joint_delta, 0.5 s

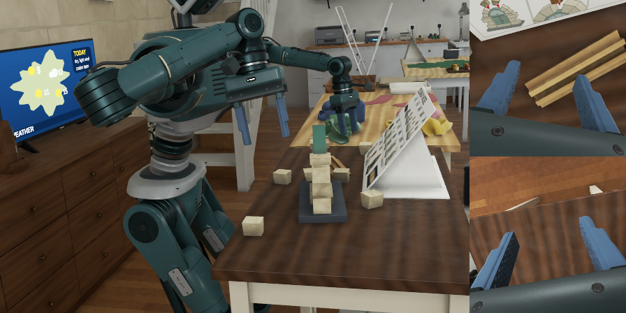R joints 101 89 -76 138 -86 108 -42, 303 -364 289, 19 -19 -96, -98 -1 -19, 66. L joints 75 83 -85 106 87 -72 -3, 409 421 119, 13 -7 -99, -44 -90 1, 57. Torso joints 414. Base. Camera 522 -1350 522, -27 93 -26, 96 26 -7

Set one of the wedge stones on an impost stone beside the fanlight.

L438502494294542603460500
